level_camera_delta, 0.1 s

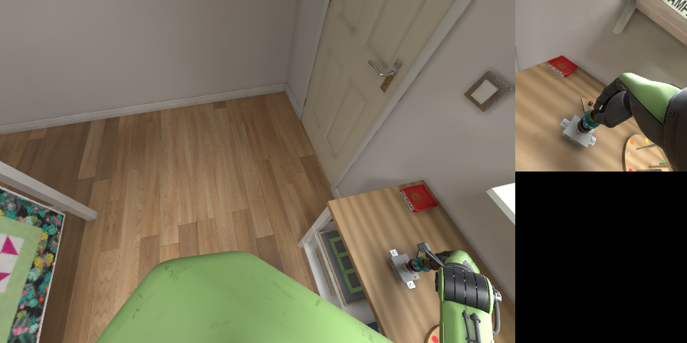R 496 640 82, 5 99 11, 94 -8 32, 6, tips 15 35 125, 24 57 126, 6 55 125, -10 40 67. Base. Camera 789, 0 86 51, 100 0 0

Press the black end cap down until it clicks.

R502508498499500501494t501504499i499499499m500498499r500500500 B500500500
